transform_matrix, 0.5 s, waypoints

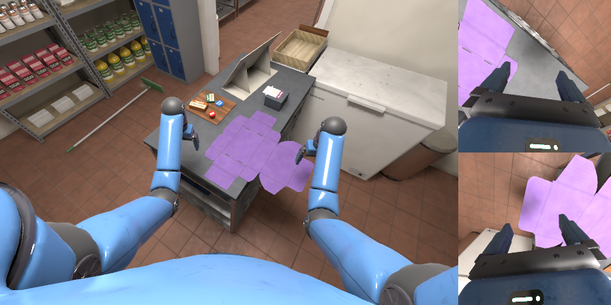R 555 -296 146, 0 0 -100, 0 100 0, 94. L 566 248 171, 0 0 -100, 0 100 0, 94. Base. Camera 100 8 857, 55 6 -83, 10 -99 0
right matrix: -1.000 0.000 0.000 0.555 0.000 1.000 0.000 -0.296 0.000 0.000 -1.000 0.146; gripper: 0.094
left matrix: -1.000 0.000 0.000 0.566 0.000 1.000 0.000 0.248 0.000 0.000 -1.000 0.171; gripper: 0.094
base: 0.000 0.000 0.000

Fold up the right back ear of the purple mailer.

left matrix: -1.000 0.000 0.000 0.566 0.000 1.000 0.000 0.247 0.000 0.000 -1.000 0.171
base: 0.023 0.135 -0.193
